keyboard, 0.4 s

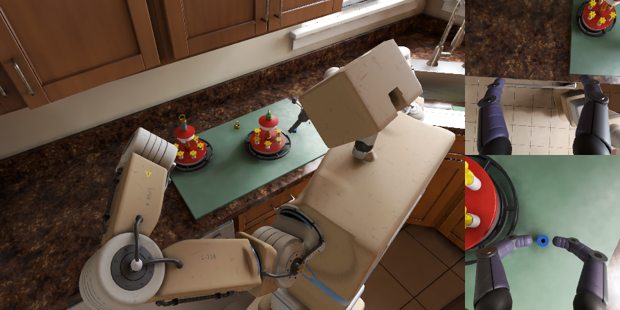R 234 881 1053, -38 88 27, 59 0 81, 30, tips 0 -24 130, 0 23 131. L -264 623 496, -28 88 38, 81 0 58, 126, tips 0 75 146, 0 -74 147. Base. Camera 917, -3 70 71, 100 4 0

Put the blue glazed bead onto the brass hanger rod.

R> d2 f17
